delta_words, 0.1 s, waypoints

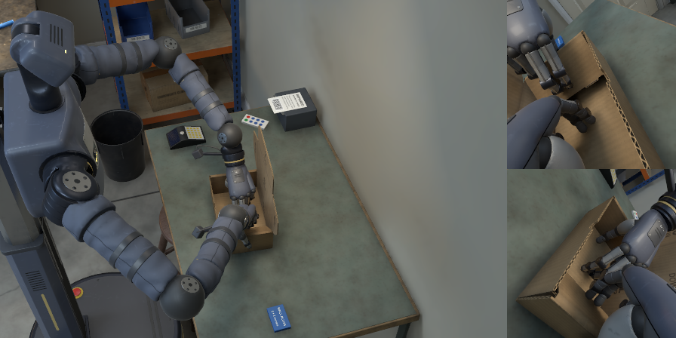R -23 1487 1116, 32 95 -2, -16 7 99, 53, tips 15 13 124, 24 81 125, 6 80 126, -10 40 66, -22 39 59. L -55 1527 1250, 1 100 0, -27 0 96, 72, tips 16 -3 124, 24 -93 126, 6 -88 125, -10 -41 60, -21 -40 55. Base. Camera 1543, 0 74 68, 100 0 0

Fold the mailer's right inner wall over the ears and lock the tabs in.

R right 4 down 6 near 1 tipaway 1 cw 1 tipright 9 close 1t500500500i500499500m500500500r500500500l501500499 L left 2 down 13 away 2 cw 1 close 3t500498500i500503500m500499501r500500499l500499499 B500500500
